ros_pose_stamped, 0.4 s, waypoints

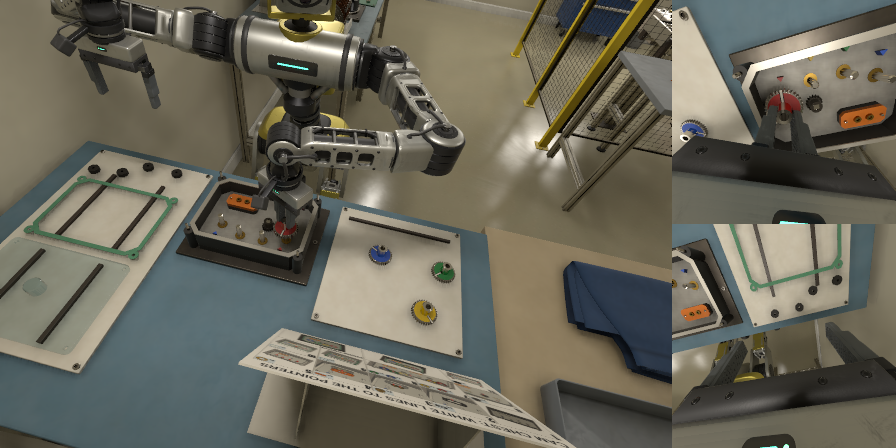R 282 -319 258, 0 -5 -100, -5 -100 5, 110. L 408 62 102, 0 0 -100, -50 -87 0, 20. Base. Camera 873 196 692, -63 -3 -77, -17 98 11
right_pose: {position: {x: 0.2817, y: -0.3191, z: 0.2575}, orientation: {x: 0.999, y: -0.024, z: -0.001, w: 0.024}}
right_gripper: {position: 0.1100}
left_pose: {position: {x: 0.4081, y: 0.0616, z: 0.1023}, orientation: {x: -0.966, y: 0.259, z: 0.000, w: 0.001}}
left_gripper: {position: 0.0201}
base: {forward: 0.0000, left: 0.0000, turn_left: 0.000}

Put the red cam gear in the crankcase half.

right_pose: {position: {x: 0.2815, y: -0.3191, z: 0.2574}, orientation: {x: 0.999, y: -0.024, z: -0.001, w: 0.024}}
left_pose: {position: {x: 0.4077, y: 0.0617, z: 0.0729}, orientation: {x: -0.966, y: 0.259, z: 0.000, w: 0.001}}
left_gripper: {position: 0.0144}
base: {forward: 0.0000, left: -0.0001, turn_left: 0.000}
